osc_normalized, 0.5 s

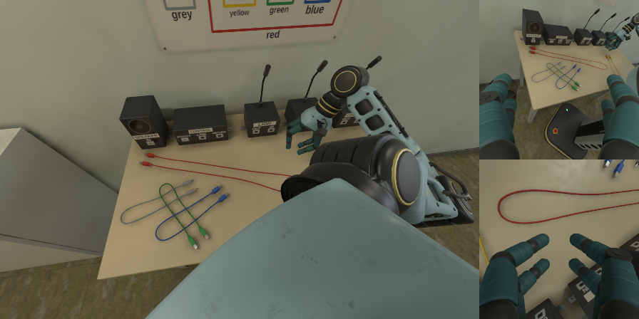R 225 -430 135, 17 34 -92, 85 42 31, 24, tips 19 -19 131, 19 21 131, -19 21 131, -19 -21 131. L 324 295 362, 31 -81 -49, -81 -49 31, 112, tips 19 66 131, 19 -66 131, -19 -66 131, -19 66 131. Base. Head -45 56. Camera 100 -50 580, 39 -40 -83, -71 -71 0

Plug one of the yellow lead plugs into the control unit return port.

[-0.392, -0.409, -0.285, -0.369, 0.115, 0.247, 0.58, 0.000, -0.029, 0.012, 0.000, 0.038, 0.020, 0.000, 0.038, 0.021, 0.000, -0.038, 0.021, 0.000, 0.000, 0.000, 0.000, 0.000, 0.000, -1.00, 0.000, 0.000, 0.000, 0.000, 0.000, 0.000, 0.000, 0.000, 0.000, 0.000, 0.000, 0.000, 0.000, 0.000, 0.000, 0.000, 0.000]
